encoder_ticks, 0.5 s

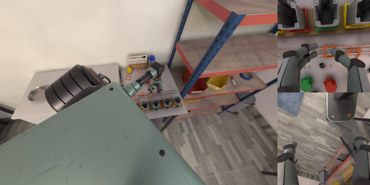R joints -46 9 138 6 -91 -83, 181 -255 99, 1 0 -100, 0 100 0, 126, tips 0 -75 146, 12 74 147, -12 74 147. L joints 16 18 80 26 -101 -39, 484 328 88, -7 -15 -99, -80 60 -4, 30, tips 0 24 145, 12 -22 146, -12 -23 146. Torso joints 927. Base. Head 51 57. Camera 95 55 795, 34 42 -84, 78 -63 0
1528,2153,3615,2119,1009,1101,126,0,-75,146,12,74,147,-12,74,147,2230,2253,2960,2343,902,1608,30,0,24,145,12,-22,146,-12,-23,146,927,0,0,2048,2631,2700

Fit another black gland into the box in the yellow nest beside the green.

1527,2153,3616,2119,1010,1101,126,0,-75,146,12,74,147,-12,74,147,2398,2279,2617,2341,1047,1435,29,0,24,145,12,-22,146,-12,-23,146,927,0,0,2048,2630,2700
